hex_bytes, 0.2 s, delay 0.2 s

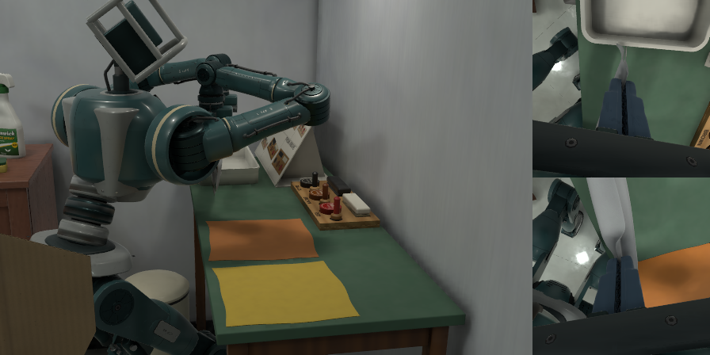R -141 414 1602, 1 100 0, 100 -1 2, 2. L -138 415 1802, -1 100 0, 100 1 3, 2. Base. Camera 584, 0 29 96, 100 -1 0

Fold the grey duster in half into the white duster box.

8727FE776801803700FBD84A761790804800747FFF800800800
